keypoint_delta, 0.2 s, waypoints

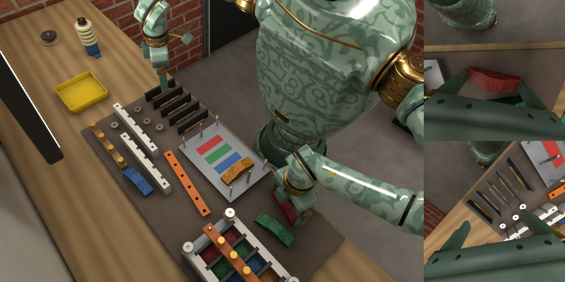R -144 642 695, 1 100 0, 17 0 -99, 110. L 206 769 324, 0 100 0, 43 0 -90, 105. Base. Camera 1597, 1 82 57, 100 -1 0

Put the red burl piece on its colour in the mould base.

R500500500 L500497500498501506503501496 B500500500
